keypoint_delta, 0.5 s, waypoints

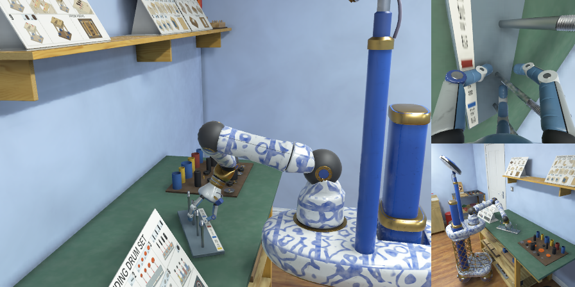R -98 729 1482, -54 81 -21, -84 -50 21, 42, tips 0 -29 147, 25 14 147, -26 15 146. Base. Camera 772, -1 28 96, 100 3 0

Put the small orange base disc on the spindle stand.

R521389521503503500496499501t500500500i500500500m501500500 B500500500
